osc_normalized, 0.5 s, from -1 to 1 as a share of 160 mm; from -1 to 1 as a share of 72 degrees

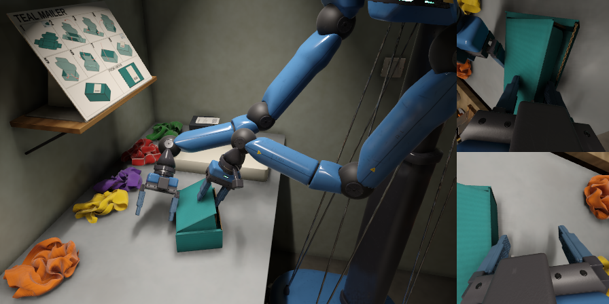R 685 -124 887, 35 59 -72, 93 -14 34, 92. L 516 -103 928, 47 -8 -88, -87 14 -47, 49. Base. Camera 703 695 1548, -26 -83 -48, -96 29 1

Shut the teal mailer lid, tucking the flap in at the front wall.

[0.000, 0.000, 0.000, 0.000, 0.000, 0.000, -0.97, -0.027, 0.003, -0.028, 0.045, 0.280, 0.002, -0.19, 0.000, 0.000, 0.000]
